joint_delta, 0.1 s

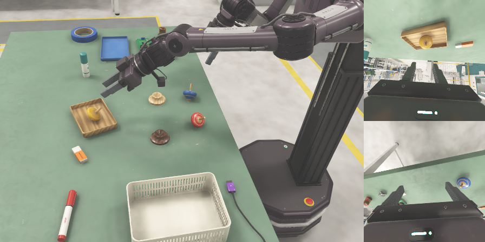R joints 16 5 -40 117 0 -108 40, 459 -15 94, 37 0 -93, 0 100 0, 110. L joints 86 36 -101 63 -28 -19 110, 804 259 125, 80 0 -60, 0 100 0, 44. Torso joints 736. Camera 664 1108 727, -9 -75 -65, -100 7 5

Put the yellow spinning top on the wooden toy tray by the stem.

R502499500501500497499500 L492500520496494496487500 T499
